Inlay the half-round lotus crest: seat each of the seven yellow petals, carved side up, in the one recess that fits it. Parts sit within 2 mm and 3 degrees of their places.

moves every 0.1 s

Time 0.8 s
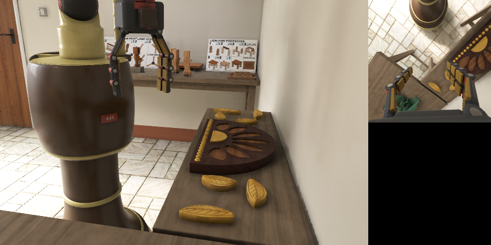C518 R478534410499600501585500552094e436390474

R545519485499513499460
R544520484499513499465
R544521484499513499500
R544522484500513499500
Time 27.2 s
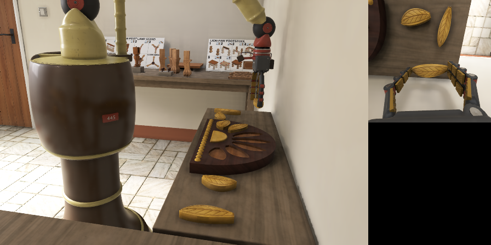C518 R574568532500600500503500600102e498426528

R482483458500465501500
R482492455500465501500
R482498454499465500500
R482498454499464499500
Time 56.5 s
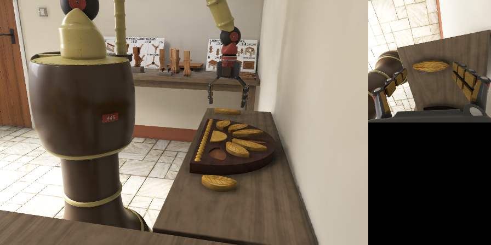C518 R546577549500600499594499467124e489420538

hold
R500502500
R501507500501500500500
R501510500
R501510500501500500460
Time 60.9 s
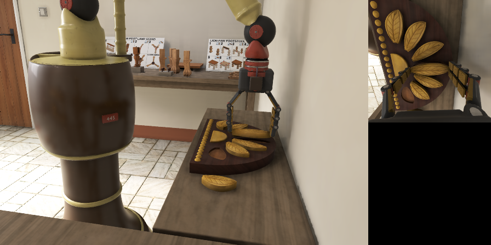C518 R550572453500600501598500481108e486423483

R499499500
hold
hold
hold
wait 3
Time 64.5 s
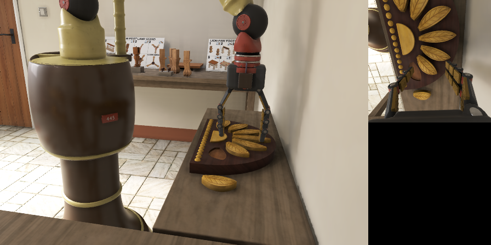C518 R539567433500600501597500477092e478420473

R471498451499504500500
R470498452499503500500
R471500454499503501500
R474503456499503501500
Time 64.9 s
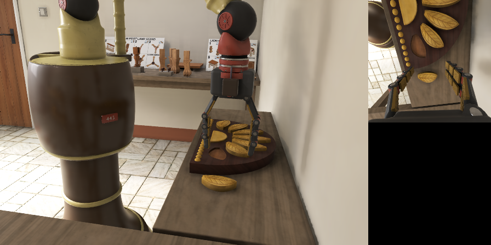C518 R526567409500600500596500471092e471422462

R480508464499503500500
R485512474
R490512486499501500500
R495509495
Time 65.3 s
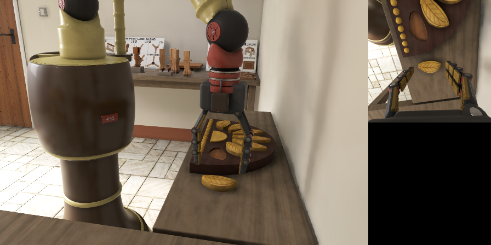C518 R520573399500600500595500469092e469427454

R498505499
hold
hold
R499499501
hold
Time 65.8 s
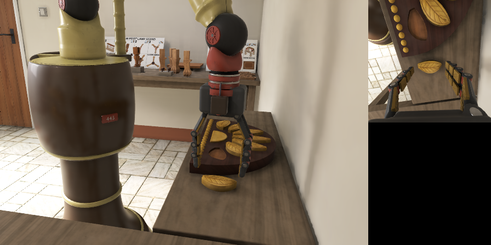C518 R520574399500600500595499469092e469429454

hold
hold
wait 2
R499504500
R499510500
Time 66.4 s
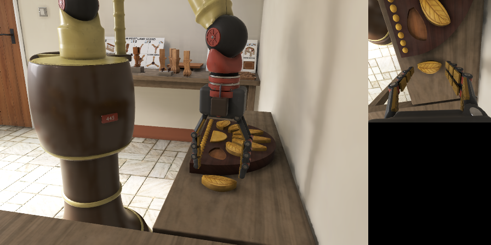C518 R520575399500600500595500469092e469429453

R499515500
R499513500500500500460
R499509500500500500460
R499504500500500500460
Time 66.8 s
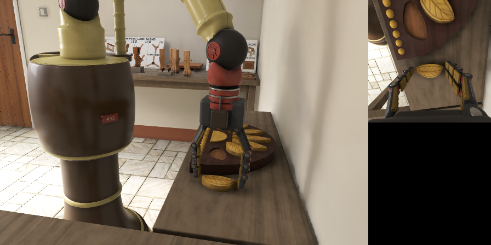C518 R520581399500600500595500469092e471434452

hold
R499499501
R499499501500500500460
R499499500500500500460
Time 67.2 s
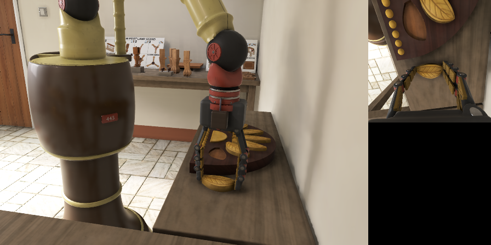C518 R521581399500600500595500469077e471434452

R499498500500500500490
R498498500500500500490
R498499500500500500490
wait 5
R499492500
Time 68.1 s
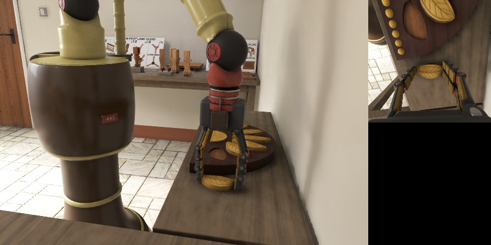C518 R520581399500600500595500469076e471434452

R499485501
R500473503500503499500
R499465508500508500500
R500465515500519500500
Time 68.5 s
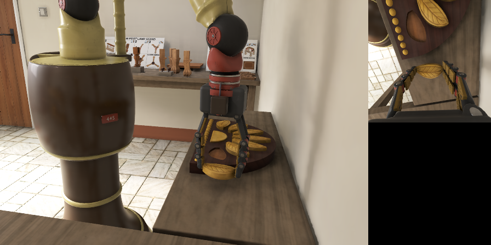C518 R521572401500600500593500463076e469427455

R502472522501529500500
R503482527501534500500
R504489531501535500500
R503496534501535500500
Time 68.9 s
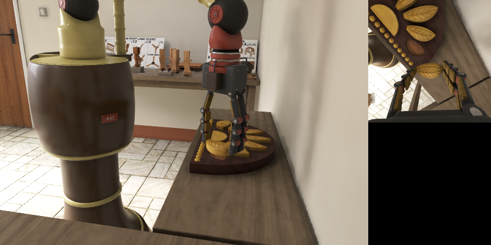C518 R522564412500600500566500425076e468418463

R503499534501534500500
R503503531501532500500
R502506527501530500500
R501509520501525500500
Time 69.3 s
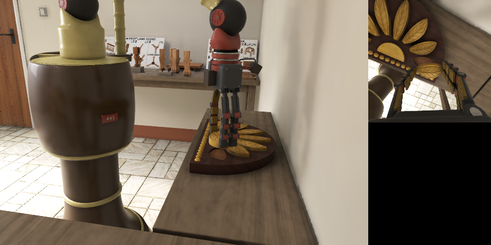C518 R524565425500600500524500403076e470416469

R501510512500519499500
R500510507500512499500
R499507504500506500500
hold
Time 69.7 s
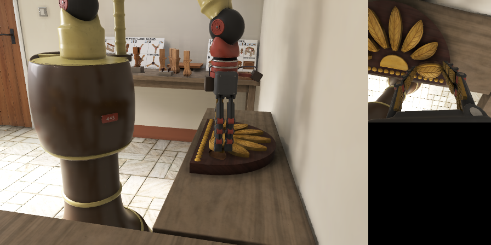C518 R524570429500600500504500400076e472418469

R499500500
hold
hold
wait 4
R499501501
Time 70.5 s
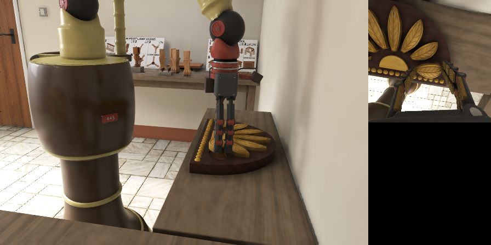C518 R524570429500600500504500400076e472419469

R499504501
R499506501
R498505500
R498505500
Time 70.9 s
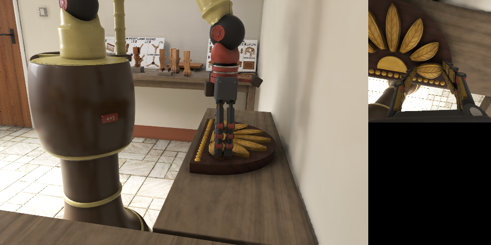C518 R524573429500600501504501400076e473420469

R499504500500499499500
R499504500
R499503500
R499501500
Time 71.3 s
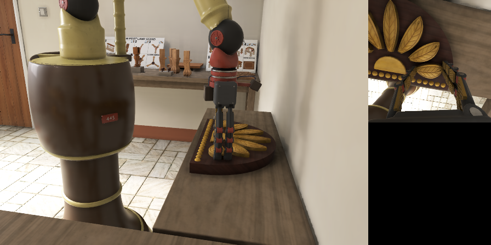C518 R524576429500600501505501400076e474422468

hold
Re507503495
hold
hold
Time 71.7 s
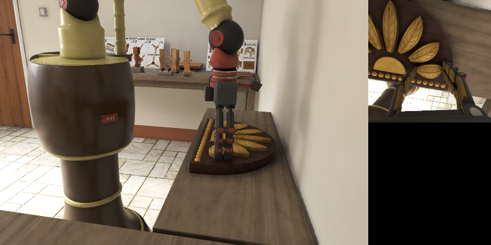C518 R524576429500600500505500400076e474422468

R498499501500500500510
R498499501500500500509
hold
hold
hold
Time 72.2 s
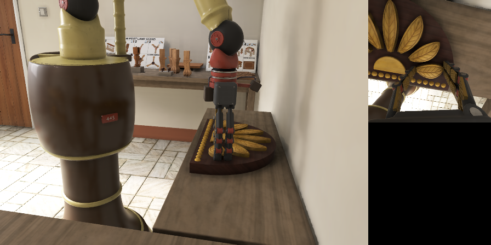C518 R524576429500600500505500400085e474422468

hold
hold
hold
R499493500
R499487500500500500505
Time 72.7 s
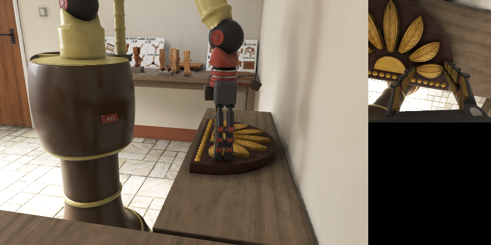C518 R524575429500600500505500400086e474421468

R498476500
R497466501
R495457503
R491455507
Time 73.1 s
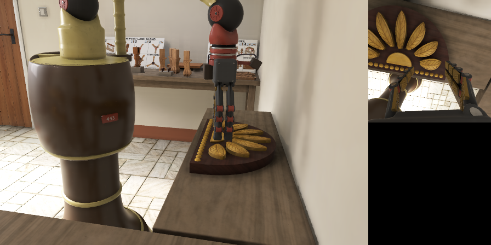C518 R523560430500600500505500400091e469412472

R488458509
R487464510
R487473509
R489480508
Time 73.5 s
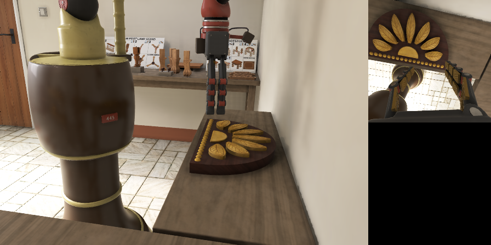C518 R518546434500600500505500400091e461401478

R492487505
R495491503
R497495502
R498496501
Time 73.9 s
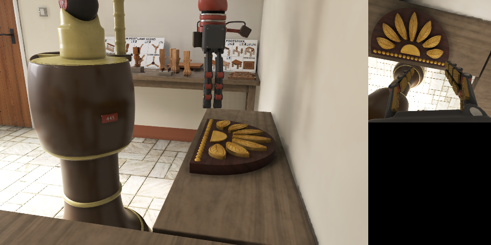C518 R517544435500600500505500400091e458399480

hold
hold
hold
hold
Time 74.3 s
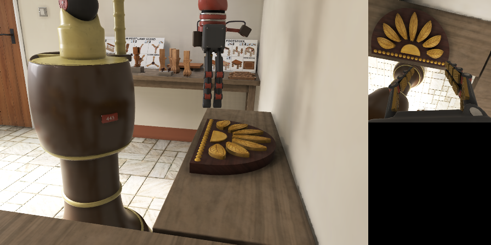C518 R516543435500600500505500400090e458399481

hold
hold
hold
hold
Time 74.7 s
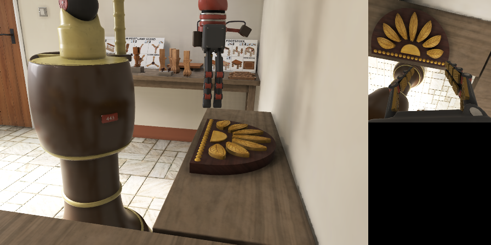C518 R516543435500600500505500400091e458399481

done
